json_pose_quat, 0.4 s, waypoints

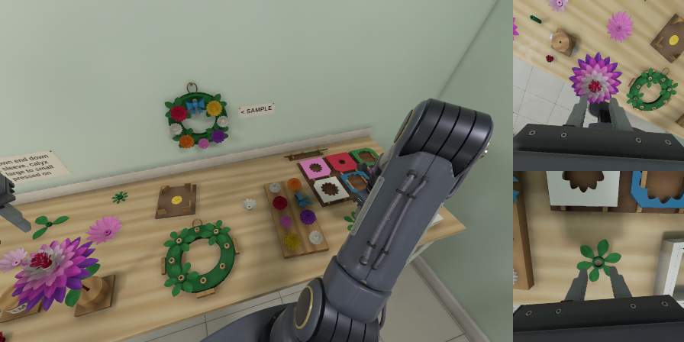R 263 -568 63, 0 0 -100, -9 -100 0, 36. L 447 267 343, 0 0 -100, 20 -98 0, 36. Base. Camera 44 -39 723, 62 -33 -72, -47 -88 0
{"right": {"position": [0.263, -0.568, 0.063], "rotation": [0.001, -0.999, 0.047, 0.000], "gripper": 0.036}, "left": {"position": [0.447, 0.267, 0.343], "rotation": [0.001, 0.995, 0.100, -0.002], "gripper": 0.036}, "base": [0.000, 0.000, 0.000]}

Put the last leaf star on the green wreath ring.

{"right": {"position": [0.263, -0.568, 0.018]}, "left": {"position": [0.447, 0.266, 0.343]}}
